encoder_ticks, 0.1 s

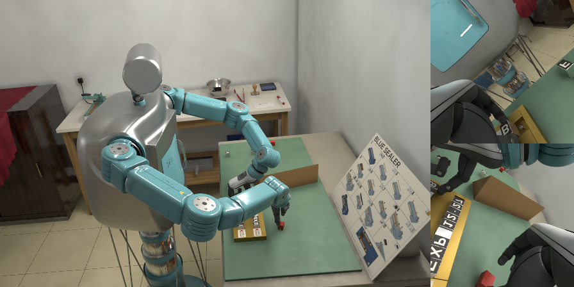R joints 81 34 -94 87 94 -42 -25, 509 -76 60, 1 1 -100, 31 95 1, 23, tips 15 21 124, 15 73 125, 6 43 74. L joints 76 13 -92 78 111 -90 -106, 353 32 46, -5 -2 -100, 98 18 -5, 7, tips 16 -32 123, 17 -63 125, 7 -45 63. Torso joints 353. Base. Camera 498 -1062 912, -17 86 -48, 99 14 -10
2964,2434,975,3035,3112,1573,1760,23,15,21,124,15,73,125,6,43,74,2912,2194,999,2937,3316,1025,839,7,16,-32,123,17,-63,125,7,-45,63,353,0,0,2048

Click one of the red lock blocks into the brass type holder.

2964,2435,976,3035,3112,1573,1759,22,16,20,124,15,72,125,6,43,73,2916,2195,993,2962,3293,1046,867,0,18,-48,118,19,-47,119,7,-45,63,353,0,0,2048
